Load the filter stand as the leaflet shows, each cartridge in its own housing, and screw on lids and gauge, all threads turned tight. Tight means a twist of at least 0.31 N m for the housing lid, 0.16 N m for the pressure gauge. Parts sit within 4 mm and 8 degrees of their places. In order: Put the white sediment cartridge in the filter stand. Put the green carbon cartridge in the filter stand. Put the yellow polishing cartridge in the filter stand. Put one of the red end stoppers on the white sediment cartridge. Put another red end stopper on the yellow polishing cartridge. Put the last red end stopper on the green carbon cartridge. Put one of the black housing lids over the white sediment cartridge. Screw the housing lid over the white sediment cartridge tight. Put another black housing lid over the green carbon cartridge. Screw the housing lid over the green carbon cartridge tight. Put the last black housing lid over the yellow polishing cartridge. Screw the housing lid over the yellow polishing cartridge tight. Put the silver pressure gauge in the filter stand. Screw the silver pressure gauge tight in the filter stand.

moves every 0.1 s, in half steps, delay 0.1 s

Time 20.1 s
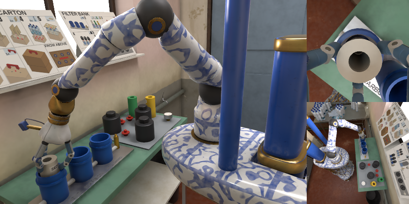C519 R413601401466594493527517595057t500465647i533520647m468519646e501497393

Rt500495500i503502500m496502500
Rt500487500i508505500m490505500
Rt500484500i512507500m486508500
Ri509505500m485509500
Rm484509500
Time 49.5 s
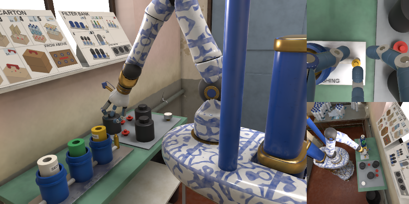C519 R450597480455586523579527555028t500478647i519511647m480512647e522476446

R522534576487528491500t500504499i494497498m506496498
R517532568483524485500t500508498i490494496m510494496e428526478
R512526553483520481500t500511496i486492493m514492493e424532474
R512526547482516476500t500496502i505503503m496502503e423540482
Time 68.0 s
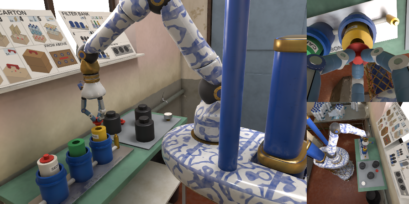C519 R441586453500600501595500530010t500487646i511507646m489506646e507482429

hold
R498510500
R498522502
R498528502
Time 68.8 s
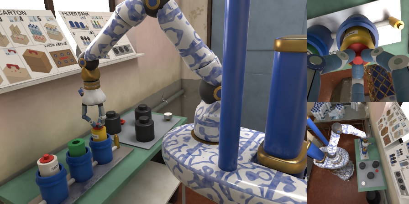C519 R441593454500600500595500530010t500487646i511507646m489506646e504484430

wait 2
Rt500506498i493494496m508496496
Rt500501500i499500500m500500501
Rt500499500i501501500m499501500
Rt500498500i501501500m499501500
Rt500498499i502501499m498501499
Rt500497500i502501500m497501500
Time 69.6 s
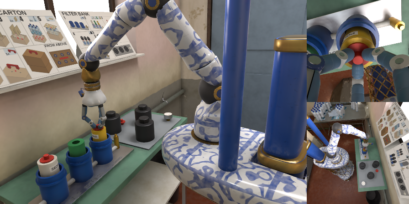C519 R441593454500600500595500530014t500485646i513508646m487507646e503484430

Rt500496500i503502500m496502500
Ri503502500
Rt500497500i503502500m497502500
Rt500497500
R500492500i500500501m498502501
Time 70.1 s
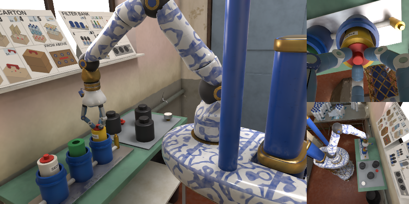C519 R441593454500600500595500530020t500482645i516510646m484509645e503484430

R500478500500500502500t500497501i501500501m498502501
R502470506501500510500t500503499i496497498m504498499
R505472514505500518500t500508498i491494495m510494496
R508478527508502525500t500499500i500499500m499500500
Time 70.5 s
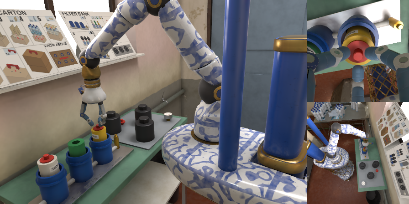C519 R441590454497600501595503530023t500480646i516510646m483510646e506482430

R507486537510502529500t500497502i505503502m496502502
R508494545510500531500
R508498551511500533500
R509502559515502533500
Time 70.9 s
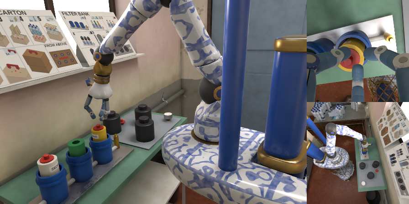C519 R441587462477597507593520530023t500480646i516510646m483509646e516477432

R511506569518504531500
R512510581520504526500
R512514595519506518500
R512518601515506509500
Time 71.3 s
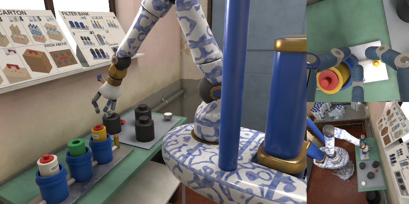C519 R443588477456588519587537532024t500480647i518510646m483510646e521475437

R512520603514506503500
R510520605512506499500
R510520603510508497500
R510522603510508499500
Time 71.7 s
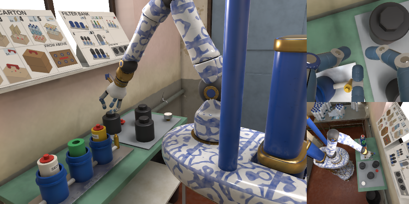C519 R445592499454584530587536532024t500480647i518510646m483510646e518479449

R510526601510506499500
R512530601505506492500
R508534599497506484500
R505536589490504479500e450548542
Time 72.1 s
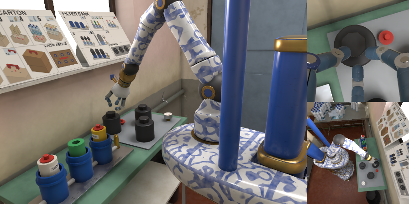C519 R447597521458583536590532529024t500480647i518510646m483510646e513485461

R504538577484504477500e452556544
R505540563480504474500e454562545
R502540544478502474500e456566543
R502540530478502476500
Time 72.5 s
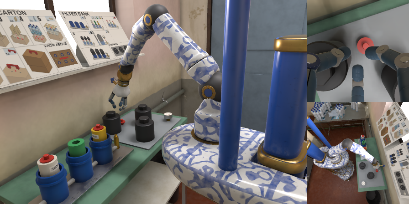C519 R448606538475593527595519524024t500480647i518510646m483510646e503497470

R502536520481502480500
R499534510485500487500
R500530504491500493500
R500522502496500496500
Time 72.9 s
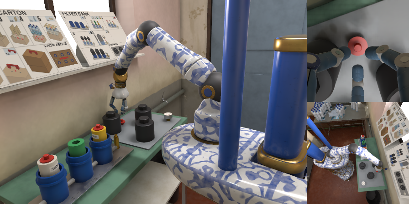C519 R449614542489599512597508521024t500480647i518510646m483510646e496510478

R500510500498500498500
hold
R500500500
hold
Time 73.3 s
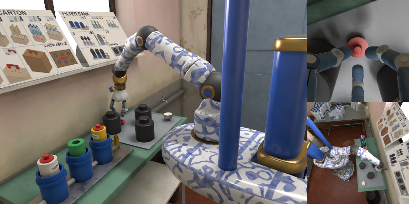C519 R449617543491599510597507521024t500480647i518510646m483510646e495513479

R500508500498500498500
R502522500493500493500
R500534502487500489500
R500536502487500487500
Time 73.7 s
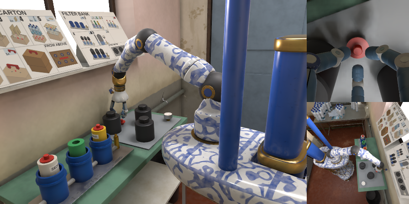C519 R449620542494600506598504521024t500480647i518510646m483510646e494516481

R500530500491500491500
R500524500494500496500
R500516500
hold
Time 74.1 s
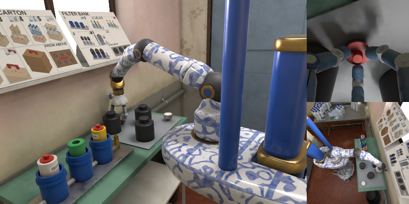C519 R449626543500600500598500521024t500480647i518510646m483510646e492526484

hold
hold
Rt500505500i497498500m503498500
hold
Rt500505500m504498500
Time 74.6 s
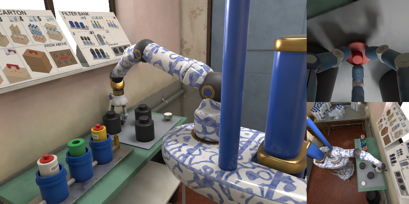C519 R449626542500600500598500521022t500481647i517510646m483510646e492526484

Rt500505500i497498500m504498500
Rt500502500i497498500
Rt500499500i497498500m504498500
Rt500502499i498499499m502498499
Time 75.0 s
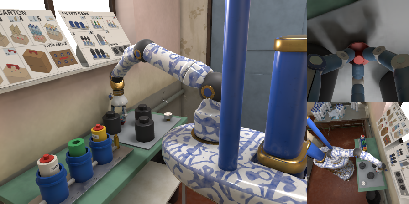C519 R449626542500600500598500521013t500486647i514508647m488507647e492526484

Rt500508497i492495496m508495496
Rt500513494i486493492m513493492
Rt500513494i485491491m515492491
R500494500t500512494
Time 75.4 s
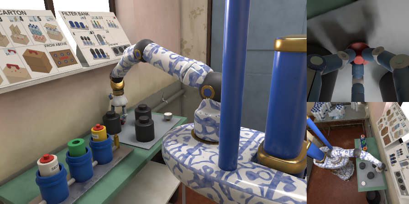C519 R449627542500600500598500521010t500488646i513508646m489507646e492526484

R500480500
R500472500507500507500m514491491
R502474500515500513500
R502476498522500522500
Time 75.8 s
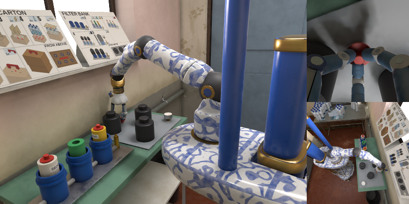C519 R449623543497600503598502521010t500488646i513508646m489506646e492522483

R502476496530498526500
R504470496536498531500
R504464494541498535500
R506446496539496533500
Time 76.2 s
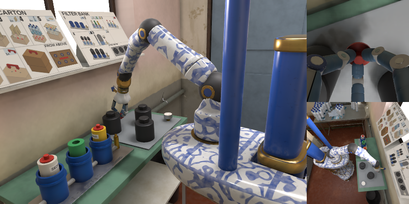C519 R449617543476594526595517524010t500488646i512508646m489506646e498507477

R504420496534494525500
R502398496523492514500
R498382494512490503500
R497376486506488496500
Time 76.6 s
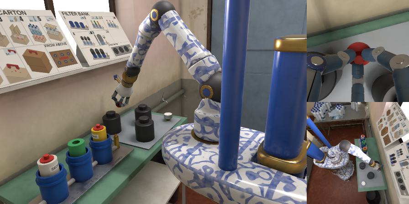C519 R449598542461581544591526534010t500488646i512508646m489506646e510492472

R492376471502488494500
R490384451500486496500
R485394433500484496500
R483408414498484496500
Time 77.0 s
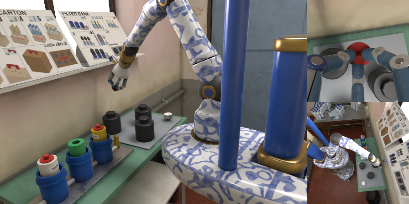C519 R448573534458581542587522543010t500488646i512508646m489506646e518481457

R478424400496482496500
R477440390496482498500
R477452386496480498500
R475460380494480498500
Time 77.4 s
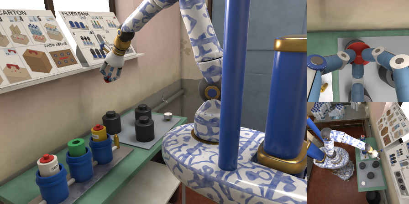C519 R443558512455582535581521554010t500488646i512508646m489506646e527474443

R474466378492480497500
R474466378492478497500
R476466378492478499500
R476468378492478499500
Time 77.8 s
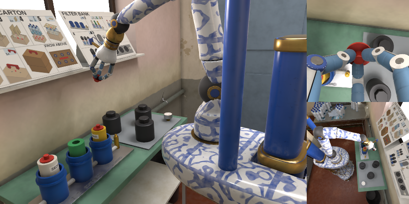C519 R438550486451583525572523566010t500488646i512508646m489506646e537471436

R474468376492478499500
R474470376492480499500i486490491m515493491
R474476376492480499500
R474492376492480499500
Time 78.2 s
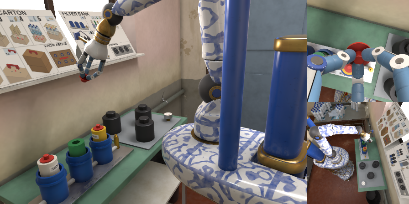C519 R433543459448584514561526575010t500488646i513507646m489506646e542470432

R474512378492480501500
R477542390494480502500
R481574410496482502500
R487602437498484500500
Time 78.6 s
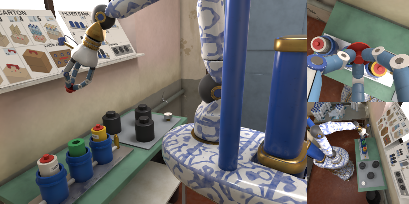C519 R428549434446584503550529582010t500488646i513507646m489507646e540470431

R493620465500488500500
R497614486503490488500
R498592496503492466500
R496568500502494452500
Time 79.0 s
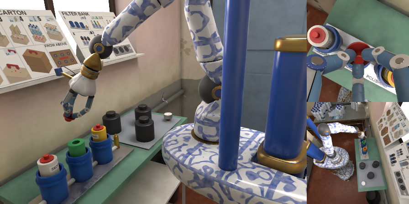C519 R427572428452588499544525586010t500488646i513507646m489507646e528473430

R494548502502498448500e409538511
R496532502502498452500m514492491
R496524502501498460500
R496522500500498470500
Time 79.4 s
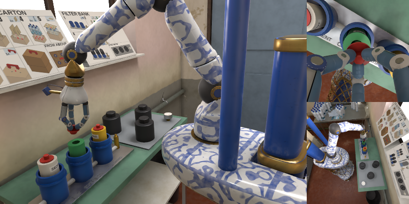C519 R427582428486599500548507587010t500488646i513507646m489507646e509480432

R498522500502500478500
R500516500501500486500
R500508500
hold
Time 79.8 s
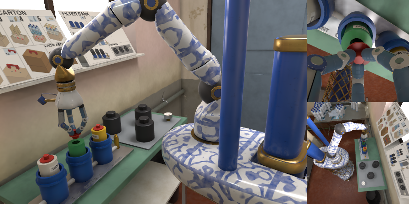C519 R427586427501600500548500588010t500488646i513507646m489507646e500486432

hold
R498508498
R498520494
R498526496
R498524500
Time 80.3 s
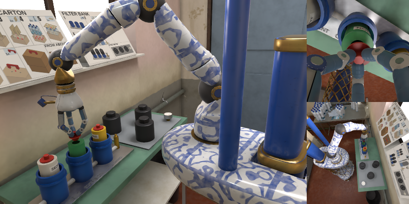C519 R427587427500600500548500588010t500488646i513507646m489507646e498487432

R500520500
R500516500
R500510500m513491492
hold
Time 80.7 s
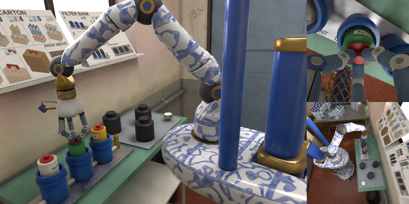C519 R426593427500600500548500588010t500488646i513507646m489506646e496489432

hold
hold
Rt500506497i493495496m507496496
Rt500501500i499500500m501500500
Rt500499500i501500500m499500500
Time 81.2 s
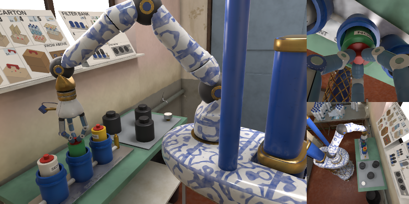C519 R426593427500600500548500588010t500488646i513507646m489506646e496489432

Rt500498500i501500500m499500500
Rt500498499i502500499m499501499
Rt500497500i502501500m498501500
Rt500490500i508504500m492505500
